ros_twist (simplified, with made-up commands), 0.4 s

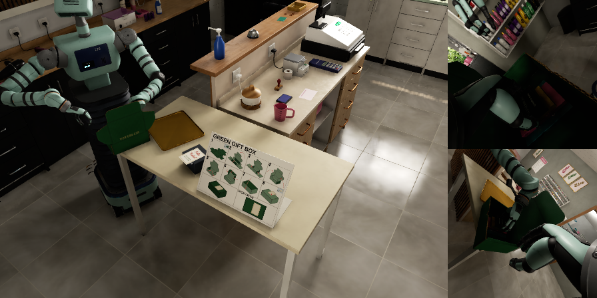R 402 -194 1035, 17 9 -98, 56 81 17, 26, tips 13 20 105, 18 59 105, 3 58 105. L 456 -15 918, -1 0 -100, -3 100 0, 54, tips 12 -5 105, 17 -71 106, 3 -72 106. Base. Camera 2054 -368 2113, -64 40 -65, 55 84 -2

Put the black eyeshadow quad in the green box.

right_twist: {linear: {x: 0.000, y: 0.000, z: 0.000}, angular: {x: 0.00, y: 0.00, z: 0.00}}
right_gripper: {position: 0.026}
right_thumb: {thumb_x: 0.000, thumb_y: 0.000, thumb_z: 0.000}
right_index: {index_x: 0.000, index_y: 0.000, index_z: 0.000}
right_middle: {middle_x: 0.000, middle_y: 0.000, middle_z: 0.000}
left_twist: {linear: {x: 0.000, y: 0.003, z: -0.008}, angular: {x: 0.00, y: 0.00, z: 0.00}}
left_gripper: {position: 0.039}
left_thumb: {thumb_x: 0.000, thumb_y: 0.000, thumb_z: 0.000}
left_index: {index_x: 0.000, index_y: 0.000, index_z: 0.000}
left_middle: {middle_x: 0.000, middle_y: 0.000, middle_z: 0.000}
cmd_vel: {linear: {x: 0.000, y: 0.000}, angular: {z: 0.000}}
